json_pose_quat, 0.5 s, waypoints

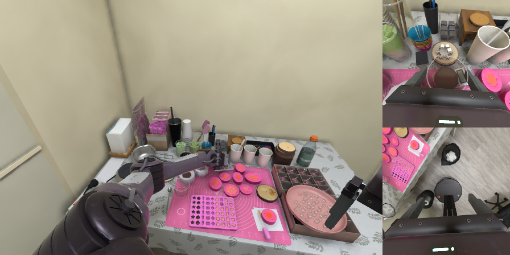R 376 8 462, 0 0 -100, 0 -100 0, 110. L 656 574 48, 55 46 -69, 64 -76 0, 94. Camera 108 76 728, 50 68 -53, 81 -59 0
{"right": {"position": [0.376, 0.008, 0.462], "rotation": [0.001, 1.000, 0.001, -0.001], "gripper": 0.110}, "left": {"position": [0.656, 0.574, 0.048], "rotation": [0.135, -0.865, -0.315, -0.367], "gripper": 0.094}}

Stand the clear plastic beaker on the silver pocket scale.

{"right": {"position": [0.376, 0.007, 0.462], "rotation": [0.000, 1.000, 0.000, -0.001]}, "left": {"position": [0.638, 0.558, 0.088]}}
